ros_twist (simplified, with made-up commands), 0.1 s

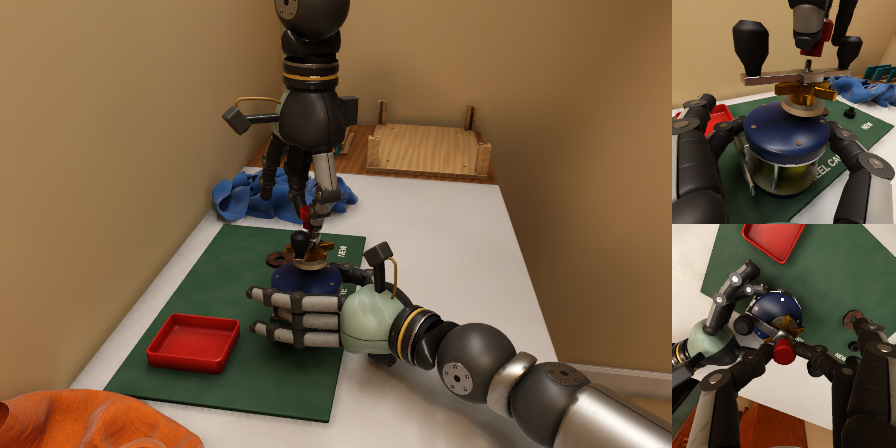R 590 -235 162, 1 1 -100, 58 -81 -1, 19, tips 0 -19 144, 23 79 145, 0 18 146, -23 78 145. L 585 -214 69, 81 -58 -8, -58 -81 0, 80, tips 0 52 145, 23 -77 145, 0 -45 147, -23 -77 145. Base. Camera 486 369 447, 10 -89 -44, -99 -13 3

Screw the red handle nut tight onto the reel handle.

right_twist: {linear: {x: 0.003, y: 0.001, z: -0.028}, angular: {x: 0.00, y: 0.00, z: 0.00}}
right_gripper: {position: 0.005}
right_thumb: {thumb_x: 0.000, thumb_y: 0.000, thumb_z: 0.000}
right_index: {index_x: 0.000, index_y: 0.000, index_z: 0.000}
right_middle: {middle_x: 0.000, middle_y: 0.000, middle_z: 0.000}
right_ring: {ring_x: 0.000, ring_y: 0.000, ring_z: 0.000}
left_twist: {linear: {x: 0.000, y: 0.000, z: 0.000}, angular: {x: 0.00, y: 0.00, z: 0.00}}
left_gripper: {position: 0.065}
left_thumb: {thumb_x: 0.000, thumb_y: 0.000, thumb_z: 0.000}
left_index: {index_x: 0.000, index_y: 0.000, index_z: 0.000}
left_middle: {middle_x: 0.000, middle_y: 0.000, middle_z: 0.000}
left_ring: {ring_x: 0.000, ring_y: 0.000, ring_z: 0.000}
cmd_vel: {linear: {x: 0.000, y: 0.000}, angular: {z: 0.00}}
